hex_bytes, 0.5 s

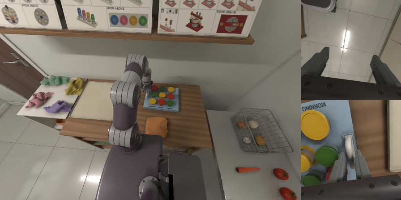R -29 753 570, 0 100 1, -99 0 14, 22. L -411 646 -474, 0 100 0, -7 0 -100, 94. Base. Head -86 57. Camera 838, 0 84 54, 100 0 0

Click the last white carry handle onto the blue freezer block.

9249926567FA8094CCAFA802801800800800800000800800800800800
